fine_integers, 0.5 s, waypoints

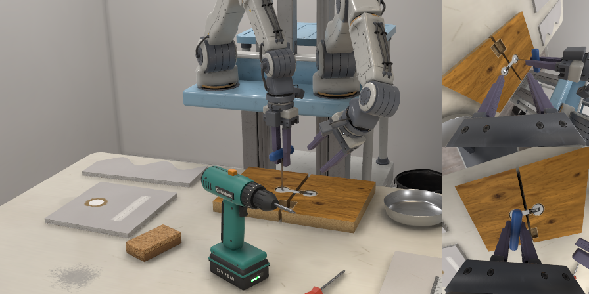R 609 134 108, 0 1 -100, 33 94 1, 17. L 664 244 149, -36 -61 -71, -35 -61 71, 50. Camera 1993 623 679, -85 -40 -34, -41 91 -5
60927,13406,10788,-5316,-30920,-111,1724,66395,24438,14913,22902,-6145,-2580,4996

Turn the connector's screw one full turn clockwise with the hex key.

61041,13303,10787,-21369,-23012,-91,0,66312,24388,14977,22902,-6145,-2575,4996
